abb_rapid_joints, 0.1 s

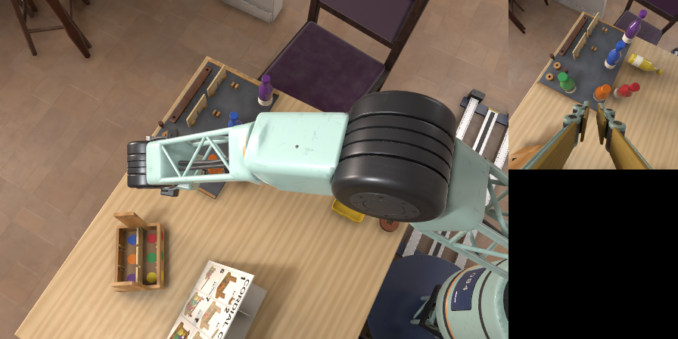R joints -15 50 85 -24 49 -79, 914 122 208, 6 -30 -95, -94 -34 5, 17. Torso joints 176. Base. Camera 585 357 1276, 17 -28 -94, -86 -51 0
MoveAbsJ [-14.6,49.8,84.9,-24.1,48.8,-79.3], vmax, fine, tool0;
g_MoveTo 17.0;
Set_torso [175.7];
Set_base [0.0,0.0,0.0];

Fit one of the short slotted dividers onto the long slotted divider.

MoveAbsJ [-13.0,50.6,83.7,-30.2,51.5,-74.0], vmax, fine, tool0;
g_MoveTo 41.0;
Set_base [0.0,-0.1,0.0];
